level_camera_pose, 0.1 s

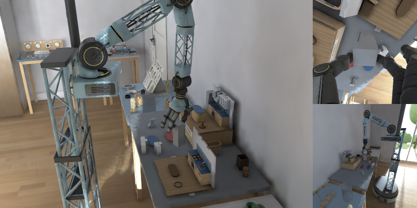R 103 839 1636, -7 99 11, -80 1 -60, 50, tips 0 -38 176, 30 95 176, 0 36 178, -30 94 176. Base. Camera 1046, -1 40 92, 100 3 0
R526710659493599511420501440050t500500500i500500500m500500500r500500500 B500500500

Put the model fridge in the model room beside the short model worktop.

R524710657494599513412501452036t500514497m500479494
